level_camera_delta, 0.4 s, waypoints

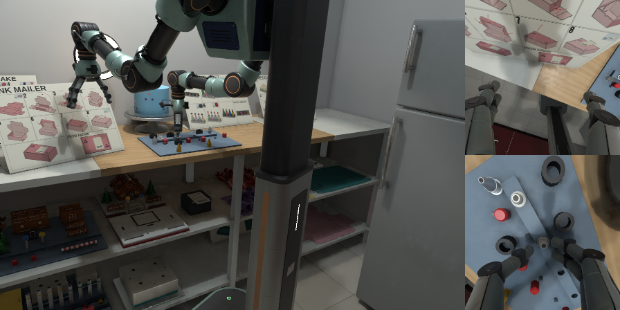R -226 412 1527, 0 100 4, -14 -4 99, 26, tips 0 -22 145, 12 21 146, -12 22 146. L -497 246 1235, 0 100 0, 60 0 80, 126, tips 0 75 145, 12 -74 147, -12 -74 147. Base. Camera 466, 2 32 95, 100 -6 0

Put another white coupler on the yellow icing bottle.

R500515500501500500496t500502500i500498500m500498500 L500500500 B500500500
